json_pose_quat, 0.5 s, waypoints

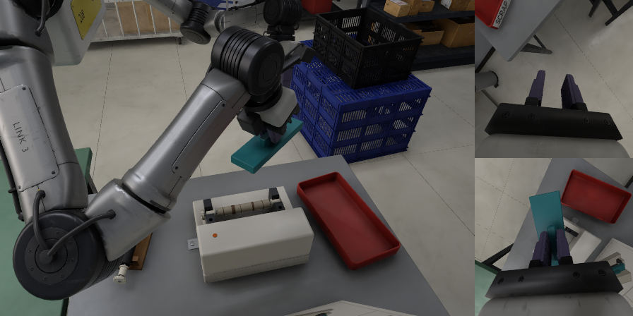R 432 -317 227, 30 30 -90, 71 -71 0, 13. L 509 -21 143, -10 -43 -90, -69 68 -25, 31. Base. Camera 320 -776 583, 8 74 -67, 99 -12 -1
{"right": {"position": [0.432, -0.317, 0.227], "rotation": [0.082, -0.901, -0.374, -0.203], "gripper": 0.013}, "left": {"position": [0.509, -0.021, 0.143], "rotation": [0.126, 0.351, -0.908, 0.189], "gripper": 0.031}, "base": [0.000, 0.000, 0.000]}

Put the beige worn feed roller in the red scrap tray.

{"right": {"gripper": 0.000}, "left": {"position": [0.509, -0.022, 0.143]}, "base": [0.015, 0.002, -0.261]}
